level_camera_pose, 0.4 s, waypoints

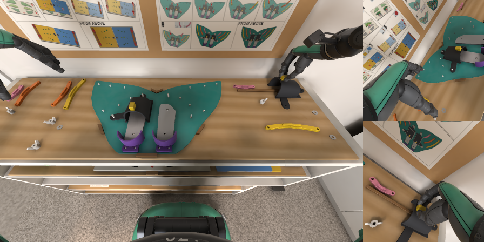R 384 305 419, 0 100 4, -1 -4 100, 9, tips 15 32 124, 23 56 126, 7 57 125, -9 40 60, -20 39 54. L -348 200 258, 0 100 0, -53 0 -85, 96, tips 15 12 123, 21 -106 124, 4 -106 125, -13 -107 122, -28 -104 102. Base. Head 0 43. Camera 391, 0 82 58, 100 0 0
R596576355500600504499496600009t500500500i500500500m500500500r500500500l500500500 L413550315500600500447500415096t500500500i500500500m500500500r500500500l500500500 B500500500 E500500

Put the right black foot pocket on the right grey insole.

R593569353501600503500497600000t502518494i498491497m499492496r499501498l500501497 L413550314 E500499
